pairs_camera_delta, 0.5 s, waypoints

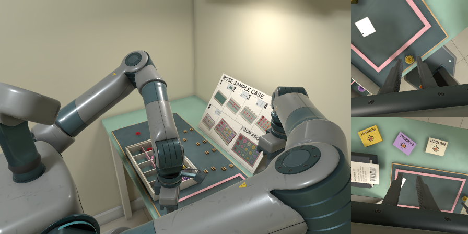R 290 186 773, 5 87 49, -89 27 -38, 34. L -7 321 818, 4 87 49, -9 49 -87, 35. Base. Camera 727, -5 -87 -49

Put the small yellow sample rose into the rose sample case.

R: position x=+0 y=+0 z=+0 | L: position x=+1 y=+19 z=+10 rotation rx=+0.2 ry=+4.6 rz=+2.3 | base forward=+0 left=+0 turn_left=+0.0
